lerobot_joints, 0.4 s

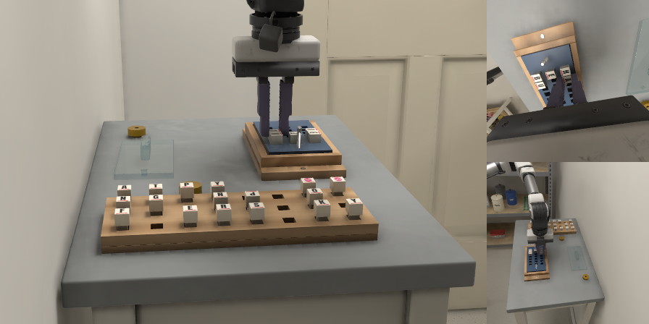R joints -13 106 100 117 80 74 10, 553 -306 908, 0 -1 -100, 93 -36 0, 15. Torso joints 651. Base. Camera 1052 552 1168, -44 -84 -30, -88 47 0
{"j1.pos": -12.8, "j2.pos": 105.7, "j3.pos": 99.9, "j4.pos": 116.9, "j5.pos": 80.3, "j6.pos": 74.0, "j7.pos": 9.8, "grip.pos": 14, "t1.pos": 650.9, "forward.pos": 0.0, "left.pos": 0.0, "turn_left.pos": 0.0}

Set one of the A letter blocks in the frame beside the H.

{"j1.pos": -12.8, "j2.pos": 105.7, "j3.pos": 100.1, "j4.pos": 117.1, "j5.pos": 80.5, "j6.pos": 73.8, "j7.pos": 9.7, "grip.pos": 27, "t1.pos": 650.6, "forward.pos": -0.3, "left.pos": -0.1, "turn_left.pos": 0.0}
